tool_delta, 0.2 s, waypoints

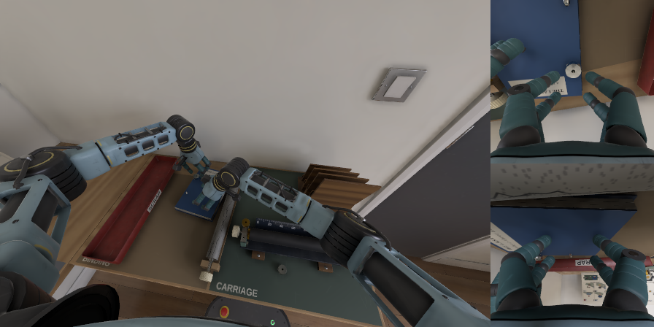R -154 541 335, -57 81 16, -27 0 -96, 57, tips 18 -37 131, 19 37 130, -19 36 131, -19 -36 131. L -194 533 453, 3 100 8, -91 0 41, 36, tips 18 26 131, 19 -26 131, -19 -26 132, -19 26 131. Base. Camera 586, 0 74 68, 100 0 0

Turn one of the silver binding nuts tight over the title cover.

R501500501500500500501t500500500i500500500 L503510500495500435500t500500500i500499500m500500500r500501500 B500500500
